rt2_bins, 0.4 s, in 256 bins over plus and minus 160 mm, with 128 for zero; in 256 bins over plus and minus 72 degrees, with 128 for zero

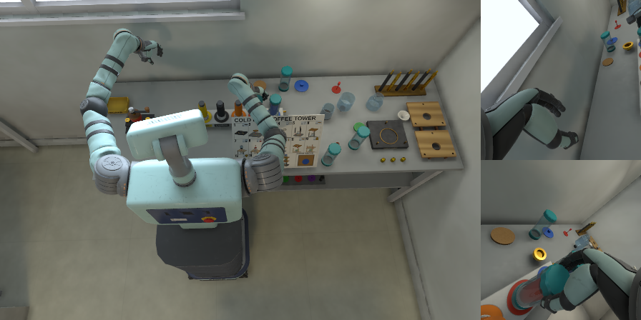R 544 -250 176, 0 0 -100, 31 -95 -1, 54, tips 13 7 104, 19 73 105, 4 74 105. L 652 196 358, 0 0 -100, -83 56 0, 40, tips 13 -13 105, 18 -66 105, 4 -65 105. Base. Camera -308 -159 1419, 40 0 -92, -3 -100 -1

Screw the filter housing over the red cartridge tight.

0 127 128 128 128 128 121 58 128 121 128 128 133 128 128 133 128 128 128 128 128 128 128 128 128 128 128 128 128 128 128 128 128 128 128 128
